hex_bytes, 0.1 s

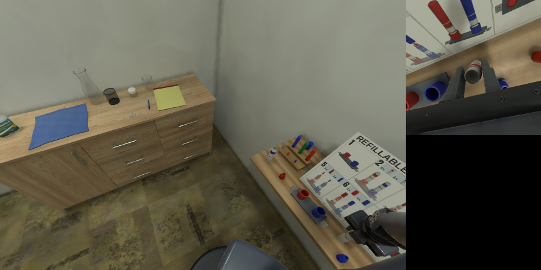R 527 655 117, 30 95 11, 33 0 -95, 29. Base. Camera 732, 0 75 66, 100 0 0

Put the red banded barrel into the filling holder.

800800800800800800FFC800800800
